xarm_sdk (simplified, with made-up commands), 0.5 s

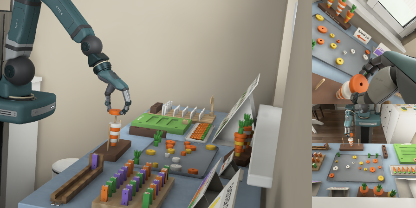R 489 -102 156, 0 0 -100, 96 -27 0, 41, tips 15 19 124, 24 75 125, 6 75 125. Base. Camera 1016 -1806 515, -22 96 -18, 97 24 10
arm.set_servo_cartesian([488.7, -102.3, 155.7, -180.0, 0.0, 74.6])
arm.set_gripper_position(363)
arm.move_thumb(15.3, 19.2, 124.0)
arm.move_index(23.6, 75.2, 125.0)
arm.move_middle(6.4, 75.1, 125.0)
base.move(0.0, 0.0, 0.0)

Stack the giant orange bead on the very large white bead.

arm.set_servo_cartesian([490.0, -102.4, 150.1, -180.0, -0.1, 74.6])
arm.set_gripper_position(234)
arm.move_thumb(16.2, 31.1, 121.9)
arm.move_index(22.8, 68.4, 124.0)
arm.move_middle(6.4, 68.8, 122.9)
